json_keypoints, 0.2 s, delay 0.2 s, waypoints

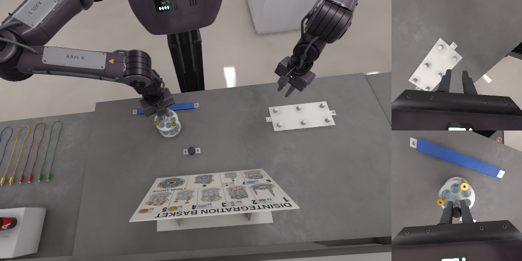R 330 -126 123, 0 0 -100, -32 95 0, 17. L 330 338 156, 0 0 -100, -84 -54 0, 25. Base. Camera 708 6 790, -40 -2 -92, 14 99 -9
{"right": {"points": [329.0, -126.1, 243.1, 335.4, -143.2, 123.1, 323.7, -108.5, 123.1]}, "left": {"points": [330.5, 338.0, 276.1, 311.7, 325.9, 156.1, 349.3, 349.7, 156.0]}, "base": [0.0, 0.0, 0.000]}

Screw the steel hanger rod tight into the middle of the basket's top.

{"right": {"points": [329.4, -125.6, 243.1, 337.1, -147.7, 123.1, 322.2, -103.5, 123.1]}, "left": {"points": [330.0, 337.5, 276.4, 311.6, 325.4, 156.3, 349.4, 349.0, 156.4]}, "base": [0.5, -0.3, -0.001]}
